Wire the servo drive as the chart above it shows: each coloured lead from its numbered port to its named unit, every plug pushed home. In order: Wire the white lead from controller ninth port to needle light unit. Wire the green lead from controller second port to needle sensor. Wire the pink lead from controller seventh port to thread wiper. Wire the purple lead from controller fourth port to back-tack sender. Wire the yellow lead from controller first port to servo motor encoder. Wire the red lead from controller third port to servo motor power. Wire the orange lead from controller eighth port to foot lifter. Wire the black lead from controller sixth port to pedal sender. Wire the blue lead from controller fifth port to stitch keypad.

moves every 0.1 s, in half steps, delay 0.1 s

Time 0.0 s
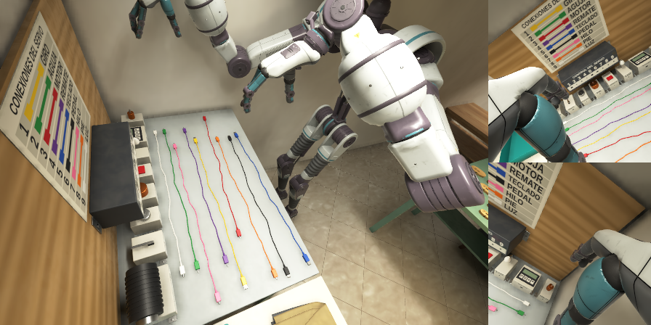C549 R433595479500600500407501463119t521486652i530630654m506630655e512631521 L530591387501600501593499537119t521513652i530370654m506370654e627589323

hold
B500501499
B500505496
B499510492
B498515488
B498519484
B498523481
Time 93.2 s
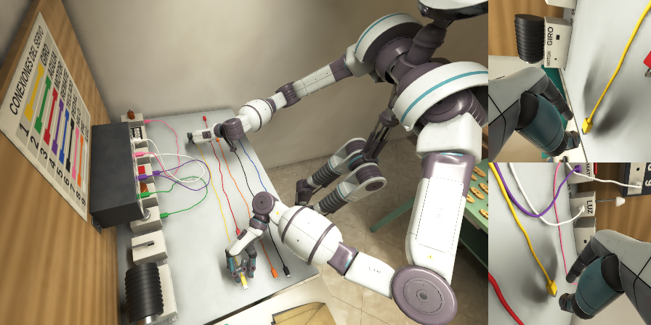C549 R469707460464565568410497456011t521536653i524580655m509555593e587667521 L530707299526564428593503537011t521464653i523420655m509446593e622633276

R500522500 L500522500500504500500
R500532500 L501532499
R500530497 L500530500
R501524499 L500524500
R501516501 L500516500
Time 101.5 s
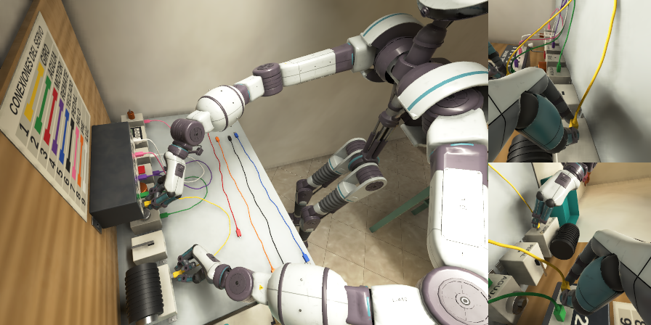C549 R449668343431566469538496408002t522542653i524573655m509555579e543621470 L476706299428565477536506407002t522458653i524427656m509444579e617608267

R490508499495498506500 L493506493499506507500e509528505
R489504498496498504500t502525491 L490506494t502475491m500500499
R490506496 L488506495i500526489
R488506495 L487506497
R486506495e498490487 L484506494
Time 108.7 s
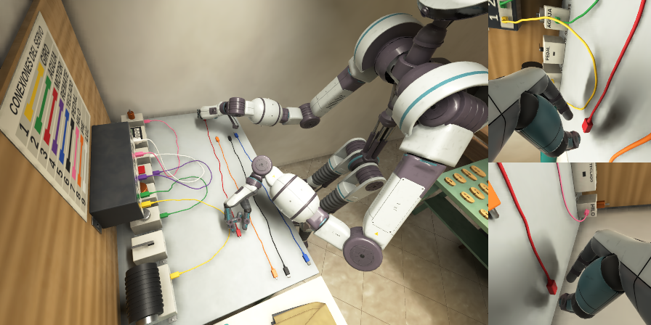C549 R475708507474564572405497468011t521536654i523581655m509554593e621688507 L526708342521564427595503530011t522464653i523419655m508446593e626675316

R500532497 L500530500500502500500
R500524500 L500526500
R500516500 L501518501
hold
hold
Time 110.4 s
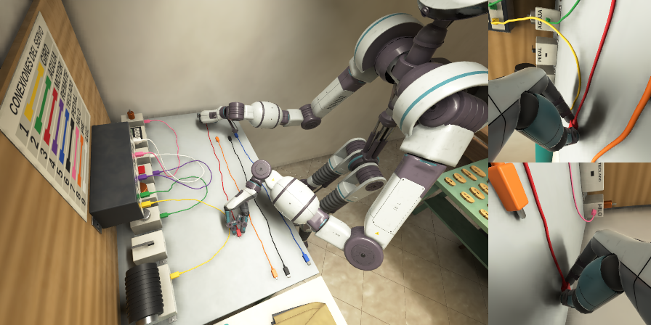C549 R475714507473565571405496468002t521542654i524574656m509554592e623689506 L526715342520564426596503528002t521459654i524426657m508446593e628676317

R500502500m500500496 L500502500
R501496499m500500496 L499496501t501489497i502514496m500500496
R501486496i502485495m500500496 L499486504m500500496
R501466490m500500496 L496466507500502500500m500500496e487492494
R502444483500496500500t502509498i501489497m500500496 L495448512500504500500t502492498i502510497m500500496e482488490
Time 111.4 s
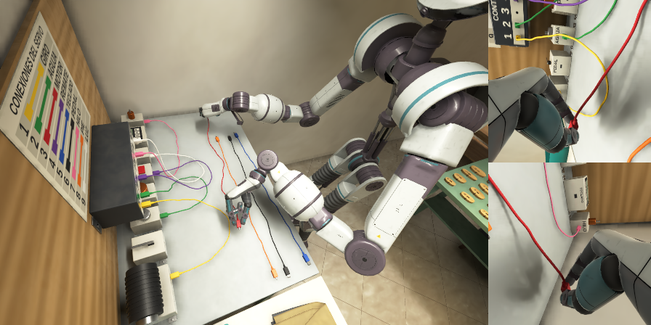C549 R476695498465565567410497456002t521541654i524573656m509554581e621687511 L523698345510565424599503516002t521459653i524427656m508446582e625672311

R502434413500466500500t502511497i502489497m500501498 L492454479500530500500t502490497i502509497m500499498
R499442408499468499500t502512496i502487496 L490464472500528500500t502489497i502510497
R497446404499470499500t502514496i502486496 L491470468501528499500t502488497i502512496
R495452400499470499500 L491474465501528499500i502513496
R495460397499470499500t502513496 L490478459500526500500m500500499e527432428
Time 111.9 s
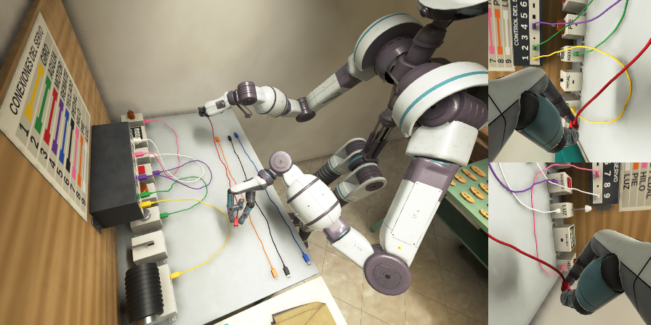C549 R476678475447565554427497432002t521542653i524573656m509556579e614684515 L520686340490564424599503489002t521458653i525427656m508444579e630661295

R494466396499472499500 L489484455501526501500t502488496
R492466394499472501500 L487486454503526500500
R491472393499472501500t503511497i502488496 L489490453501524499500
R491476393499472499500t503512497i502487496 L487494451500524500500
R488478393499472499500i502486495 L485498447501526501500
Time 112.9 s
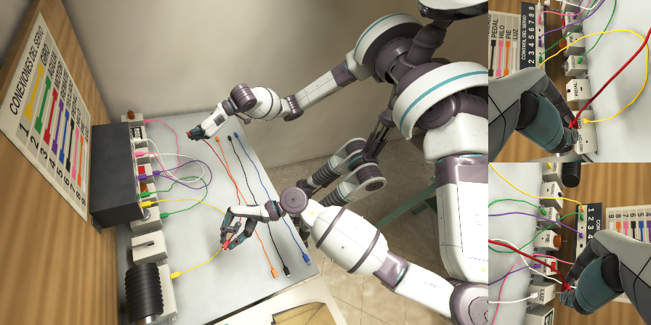C549 R471664418428565523468497405002t521542653i524573655m509556579e589674502 L512682316458565436585503447001t521458653i525428656m509444579e644622266

R479496394499470499500e428446497 L480516442503528500500
R478494392499468499500e429442490 L477518439503530500500
R472496395499466499500 L474524436501532499500
R470504398499464499500 L472530438501532499500
R469504414497466500500 L473532444503530500500
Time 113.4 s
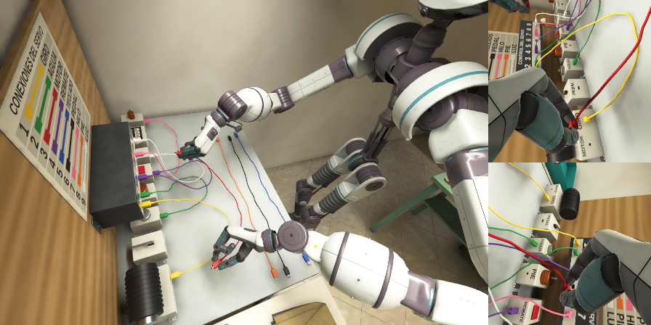C549 R466662390424565503494497400002t521542653i524573655m509556579e571661497 L506686301443565449569503427001t521458653i525428656m509444579e647605260

R472506429497468500500 L473532452501528501500
R473506446497472500500 L475528462500524500500
R478504464499478499500 L480520474500518500500t503489497i501511496
R485504478499484499500 L485516481500514500500t503488497i501513496
R486506485499486499500 L491518486501512499500t503490497i501511496
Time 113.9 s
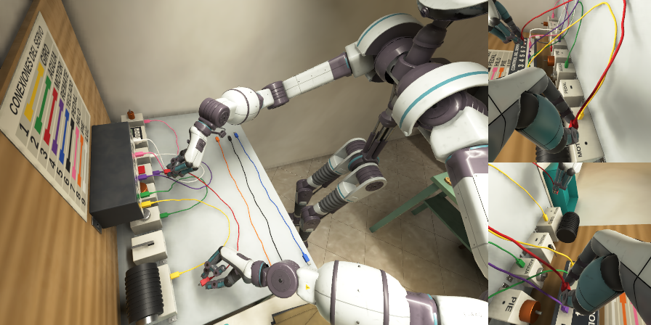C549 R459664372426565483519497402002t521542653i524573655m509556579e561651490 L499693291433564463551504414001t521458653i525428655m509444579e642601259

R486506485499488499500t503510497i501491497 L489514485500510500500t502491498i501509497
R485504484500488500500t502507498i500494498 L488514487500510500500t502492498i501508497
R482506481500486500500m500499501 L485520487501512499500t502494499i501506499
R470510476500486500500i501493498m500499502 L472526480501512499500i501506498m500500502
R460514475500488500500 L462538477500512500500
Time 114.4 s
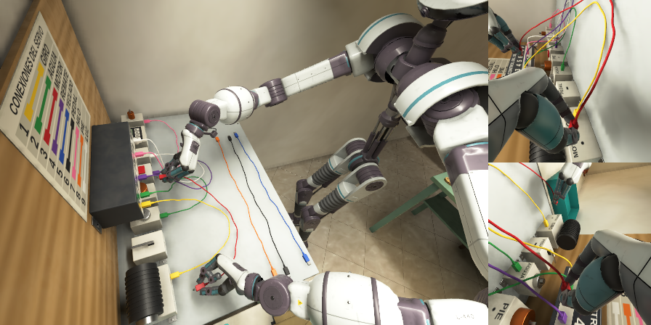C549 R456665367429565475530496405002t522542653i524574656m509556579e557646487 L496697288429565471541504409002t522459653i524427655m509444579e635597260

R456514477 L456542480m500500502
R459514483t502508498i501492498m500500501 L459534483
R470508489t502509498i501491498m500500499 L471522490m500500501
R484504497t502511497i502490497 L484512494
R496500499i502489497m500501498
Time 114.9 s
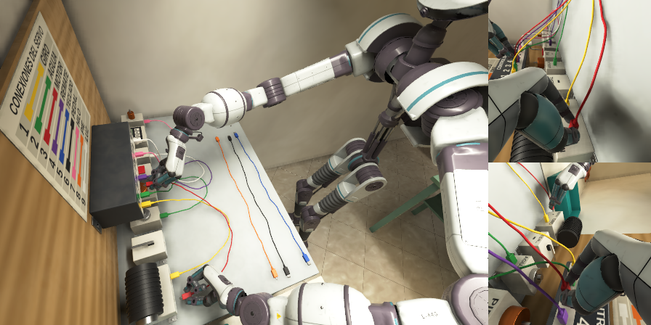C549 R445669361430565471535496407002t522542653i524574656m509555581e553640477 L486705283428565475536504407003t522459654i524427655m509445581e624603263

Rt501507499i501493498 Lt500493498
Rm500500501 L500500500
Rt501507498
Rm500499502
hold
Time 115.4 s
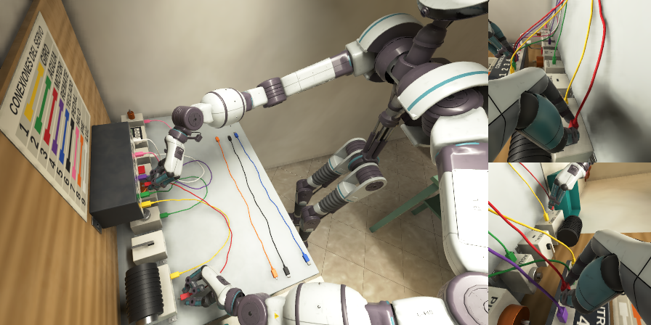C549 R445668361430565471535496407002t522542654i524574656m509555580e553639476 L485706283428565475536504407002t522459653i524427655m509445581e623603264

hold
hold
R499500499499498499500 L499500499
R497500497499496499500 L497500497
R494500498500496500500 L494500498
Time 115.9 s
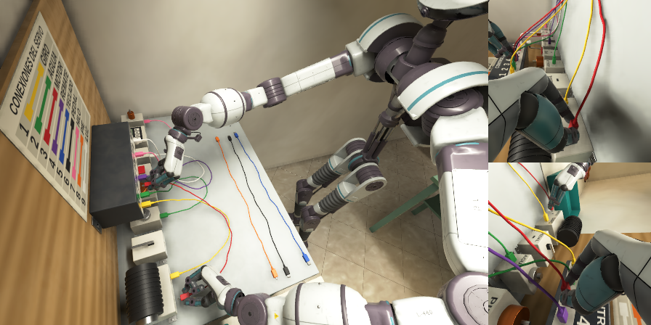C549 R445668361430565470536496407002t522542653i524574656m509555581e553639476 L485706283428565475536504407002t522459653i524427655m509445581e623603264

R491500498501496499500 L494500498
R490500496 L491500498
R488498495 L490500496
R491502495 L488502495
R490500496 L490500496
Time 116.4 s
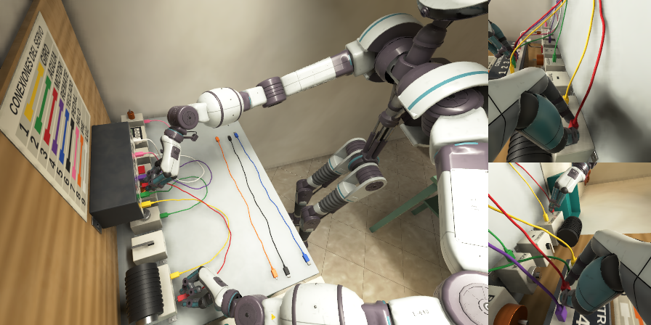C549 R443668360432566469538496408002t522542653i524574656m509555581e551637473 L483706282428565475536504407002t522459653i524427655m509445581e622604264

R491502498t500508498i501491497 L493500496i501507498
Rt500509498i502490497m500501499 Lt500492498i501508498
Rt500510497i502489497m500501498 L494504498t500491498i501510498m500500499
Rt500512497i502488497 Lt501490497i502511497m500500498
Rt500513496i502487496 Lt501489497i502512496
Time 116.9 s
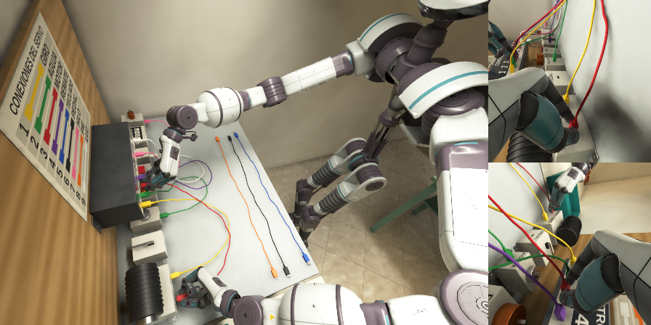C549 R442668360432566469538496408002t523542653i524573656m509556580e551636472 L482706282428565475536504407002t522459653i524427656m509445581e621604265

Rt500513496i502486495 L496502496t501487497i502513496
Lt501487496
Rm500500499 Li502512496m500500499
Ri502487496 Lt501488496
R494504498499498501500t501518494i503482494 Lt501483495i503517494
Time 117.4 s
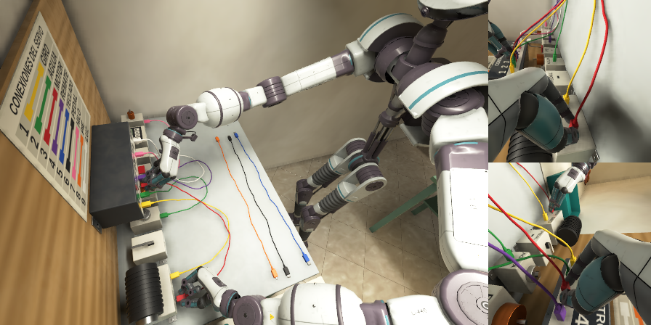C549 R442668360432566469538496408002t522542653i524573655m509556579e551636472 L482706282428565475536504407001t522458653i524428655m509444579e621604265

R493506499499496504500t502523492i504477491 L493504496499498501500t502478492i504522491
R490506499498496506500t501523492 L491506495t502477492
R487506497499498504500i503476491 L488506495499500501500i503522491
R487508494 L486504495
R484508494e494488492 L484504494
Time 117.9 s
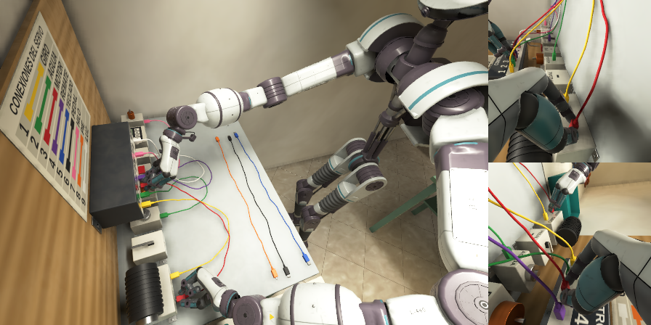C549 R441668360430564466540496409001t522543653i525573655m509556578e551637471 L482706282427564474536504407001t521458653i527428655m509445578e621605265

R481508494e490482494 L480506493
R480508493e490480494 L480506493
R480508493e491482492 L480508493
Re494490495
R486508495
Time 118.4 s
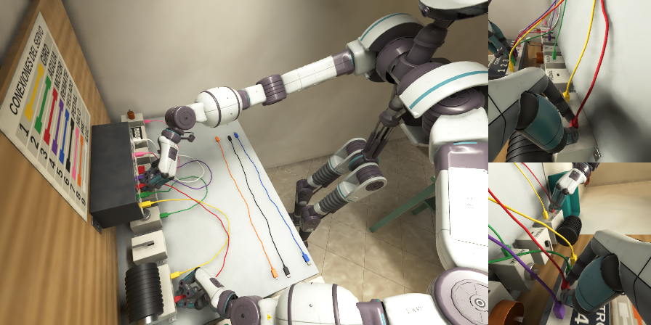C549 R440668359430564467540496409001t523543653i524573655m509556578e550634471 L480706281427564474536504407001t522457653i526428655m509445578e619605265

hold
hold
R490508496t501514496i503485495 L490506494t502487496i501514495
R493506499t500502499i500497499 L493506496t500498499i500502499
R497506500t500499500i500501500 L497506497t500501500i500499500
R500506500 L499504499
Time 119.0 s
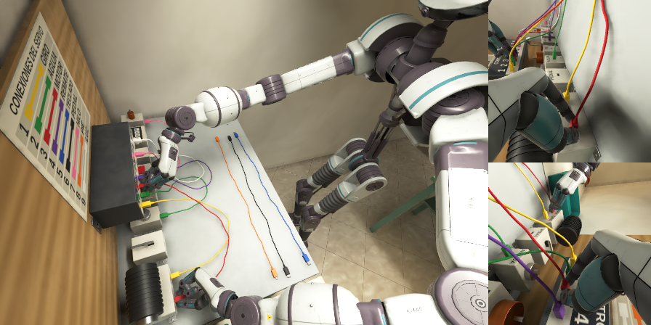C549 R440668359430563467540496409002t523543653i524573656m509556578e550634472 L480706281427564474536504407001t522458653i526427655m509445578e619605265

R500504500t500499500 Lt500501500
R501502501t501498500i500501500 L503500500t500501500i500500499
R509498505t500495500i499503499 L510494504t500503500i500498500
R519490509t501495500i500504499 L520486507i500498500
R538476518t501495500i499504499 L536474513t500501500i500498500
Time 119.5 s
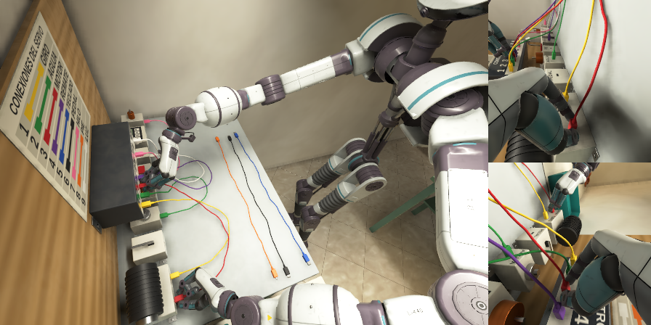C549 R441668360430563467540496409004t522541653i524575655m509556578e550635474 L481706281427564474536504407005t521460653i526425655m509445578e621605265

R548466524t501495500i499504500m500500501 L549466520500498500500
R548470524499504501500t500497500i500503500m500499506 L549470520500494500500t500502500i498496500m500501505
R538480520500508500500t499499500m500499507 L539478516500492500500m500500507
R531490517499510499500 L532488512500492500500i498497500m500500507
R522492514500510500500m500497506 L522490511501490501500m500500508
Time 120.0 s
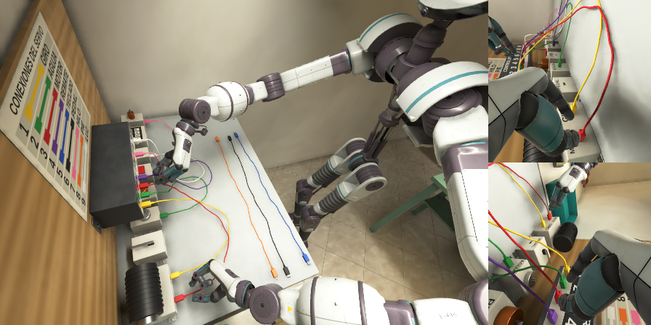C549 R452662365429563469537496407012t522535653i523581655m509555583e552639487 L492699286428564471540503408009t521463653i525420655m509445583e631600261

R519498514500510500500i500499500m500498505e509508526 L518496513501490501500i499500500m500500503
R516500515500510500500m500499505e507508522 L516496509500490500500m500500503
R514500515500512500500e508510518 L516494506500490500500m500500503
R515504513499512499500m499501502 L515498510500490500500m500501504
R512500513500512500500m499501502 L512498511500490500500m500500503
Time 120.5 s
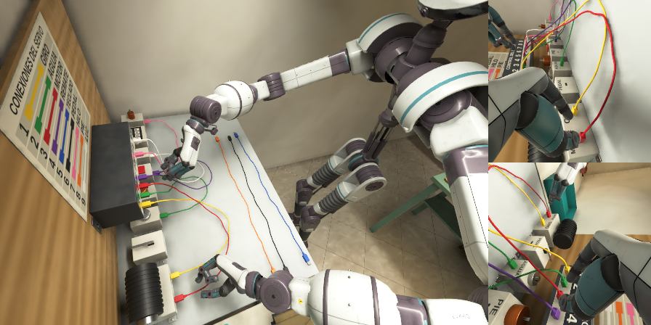C549 R456661369426563476528496404011t522535653i524580655m509553591e555642493 L497698288431564465548504412011t521464653i523419655m509445590e640603260

R514500515500512500500 L513496506500488500500e539542508
R517502520500514500500 L520494507500486500500e547550510
R522506530500516500500m500501501 L529498510500482500500e553554512
R525506533500518500500 L529494510499482501500
R523506537500520500500 L528492511499480501500
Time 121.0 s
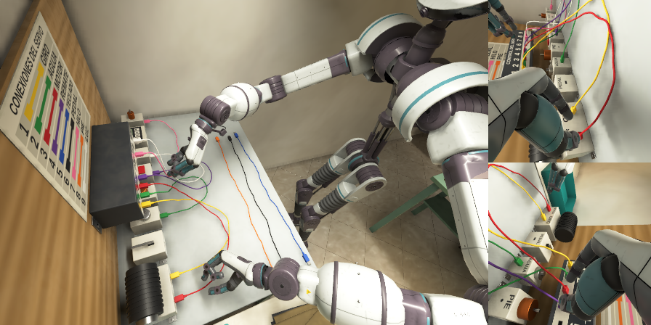C549 R460662375424564485516496401011t522535653i524580655m508554592e559648497 L503697289437565458558504419010t521464653i523419655m509445593e650613262

R530514551500524500500 L538494515499476501500
R540522570500530500500 L551494521500470500500
R546526586500534500500 L558492522500466500500
R545524594501536501500 L559488523499466501500
R542528594501534501500 L558492522499466501500
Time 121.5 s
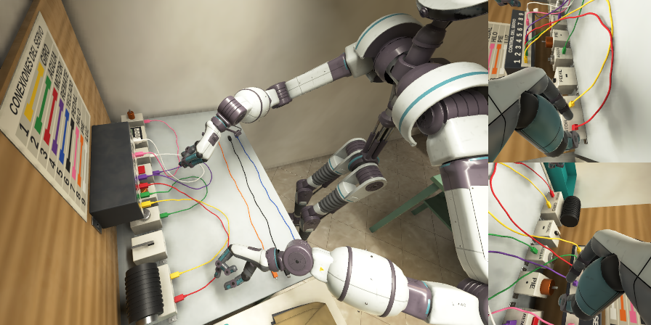C549 R469666391423564502494495400012t522535653i524580655m508554593e572660505 L514695292448565444575504434010t521464653i523419655m509445593e664628268

R539532591501534499500 L555496522499468501500
R537534591501534499500 L552498522500468500500
R537534591503532500500 L552498522499468499500
R538536593501532501500 L551498521499468499500
R535536593501532501500 L551498521500470500500
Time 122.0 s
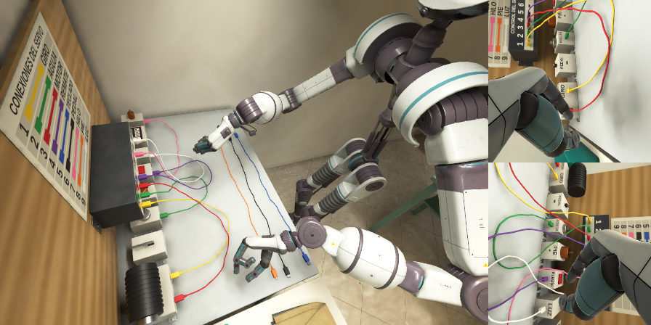C549 R480674416427564524465496406012t522535653i524580655m508554593e590672514 L530694297466565432591504458010t521464653i523419655m509445593e677646281

R534540591501534499500 L548500521500468500500
R531538592501534499500 L547502520499468499500
R531542592503534500500 L544506520499468499500
R529544590503534500500 L542508522500466500500
R528544583501536499500 L541510520500464500500
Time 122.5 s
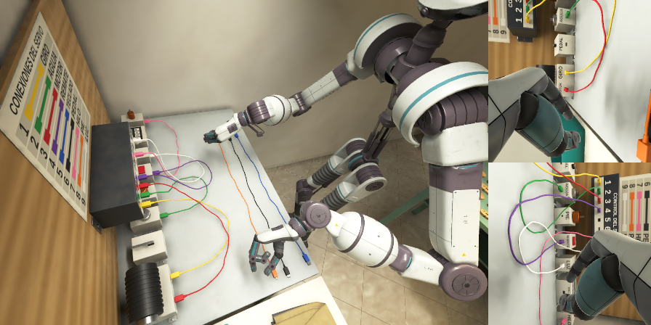C549 R488683441437565543440496420012t522535653i524580655m508554593e608680520 L544694301486565425599503485010t521464653i523419655m509445593e683661296

R524546578501538499500 L535512518499464499500
R521546570503540500500 L529516515499464499500
R516546560503540500500 L522520514499464499500
R511544545503538500500 L516524512499464499500
R508542531501536499500 L509528511499466499500
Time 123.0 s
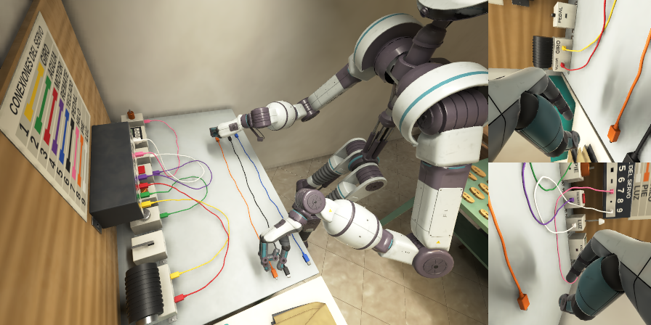C549 R495694461455565562417496444012t522535653i524580655m508554593e621686517 L555697304511565425599503516010t521464653i523419655m509445593e682675314

R504544520501528499500 L503536508500472500500
R502546510500520500500 L499540507500482500500
R502542504 L498536506500492500500e488510516
R500528500 L497524503e495502503
R499514501503500500500 L499514501500500500500e497500500
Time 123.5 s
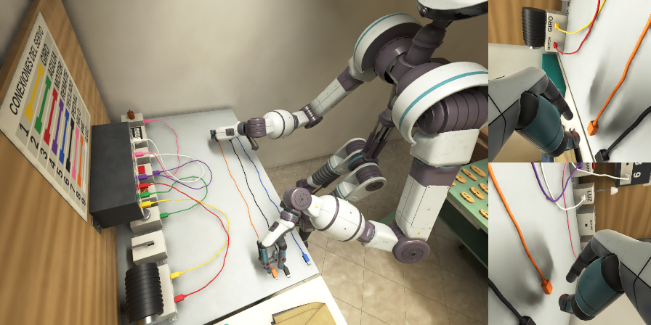C549 R497705467470565570407496463012t522535653i524580655m508554593e625689508 L558706306526565428593503537010t521464653i523419655m509445593e677683326

Le499500501
hold
hold
R501510499 L504510498500502500500
R501520499 L508520497
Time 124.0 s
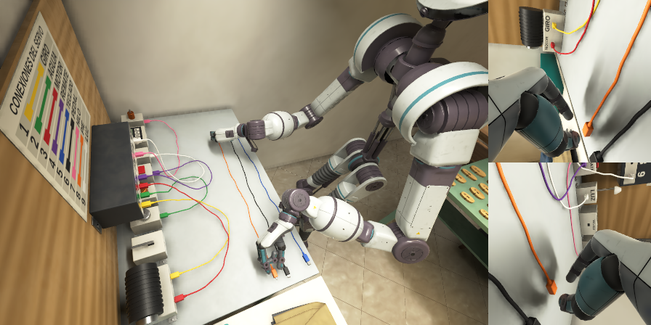C549 R497707467470564570407497463012t522535653i524580655m508554593e625689508 L558708306526565428593503537010t521464653i523419655m509445593e677683326

R501530499499498499500 L510530498500502500500
R499532499 L506532500
R500526500e505498507 L503528500500502500500
R500516500 L500516500
R500506500 L499506499
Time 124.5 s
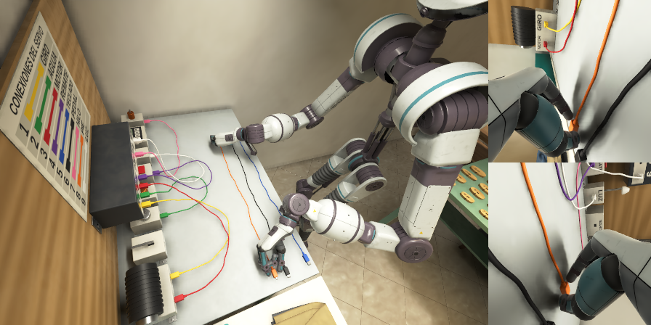C549 R497714467470565570407497462012t522535653i524580655m508554593e626690508 L559715306525564428594503535010t521464653i523419655m509445593e680682326

hold
Rt500500501 Lt501501501
R500502500t501503500i500497499m500500499
Rt501508498i501491498m500500496 Lt501500501i500503500
Rt502513497i502486497 Lt501496500i500506500
Rt502511497i502489497m500500496 Lt501495500i501507500
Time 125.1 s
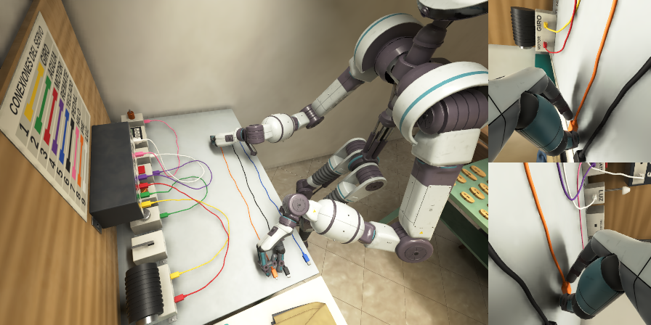C549 R497714467470565570407497462008t521538653i524578654m508555592e626689508 L559715306525564428594503535010t520463653i523420655m509445593e680682326

Rt501506499i501493498m500500496 Lt501494500i501508500
Ri501493498m500500496 Lt501495500i501509499
R500502500500500500500m500500496 Lt501495500i502509499
Rt501507498m500500496 Lt501497499i501507498
Ri501492498m500500496 Lt501493498i502511497m500500498
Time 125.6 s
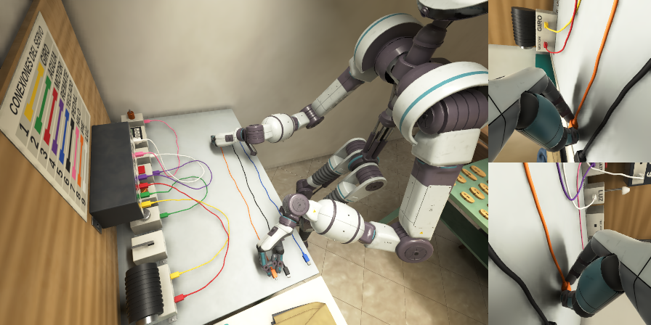C549 R497714467469565570407497462002t521542652i524574653m508555585e626689509 L559715306525564428594503535002t521459654i524425656m509445593e680682326

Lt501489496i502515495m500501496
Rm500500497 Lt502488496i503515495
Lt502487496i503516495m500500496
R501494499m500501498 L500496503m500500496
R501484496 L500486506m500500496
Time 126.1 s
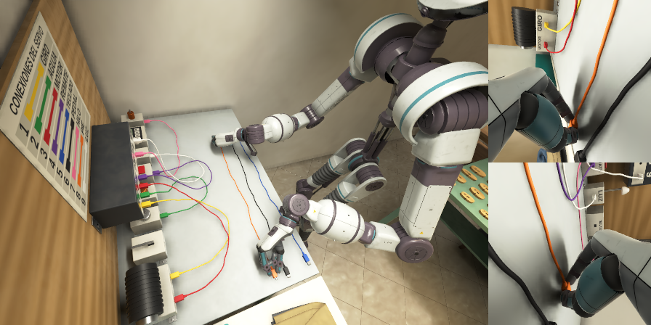C549 R497714467469565570407497462002t521542652i524574654m509555580e626689509 L559715306525564428594503535001t521457653i524427656m509446589e681682326

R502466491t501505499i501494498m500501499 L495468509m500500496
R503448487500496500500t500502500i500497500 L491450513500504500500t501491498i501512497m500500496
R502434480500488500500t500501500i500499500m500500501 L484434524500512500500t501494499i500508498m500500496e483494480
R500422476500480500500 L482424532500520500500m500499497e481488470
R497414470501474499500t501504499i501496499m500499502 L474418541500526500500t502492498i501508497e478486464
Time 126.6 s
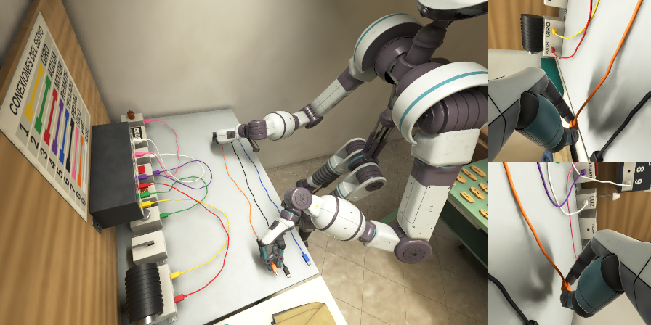C549 R498704464467565568409497459004t521541652i524574654m509556579e625689509 L557705309522565427595503531001t520459653i524428656m509446582e678682325

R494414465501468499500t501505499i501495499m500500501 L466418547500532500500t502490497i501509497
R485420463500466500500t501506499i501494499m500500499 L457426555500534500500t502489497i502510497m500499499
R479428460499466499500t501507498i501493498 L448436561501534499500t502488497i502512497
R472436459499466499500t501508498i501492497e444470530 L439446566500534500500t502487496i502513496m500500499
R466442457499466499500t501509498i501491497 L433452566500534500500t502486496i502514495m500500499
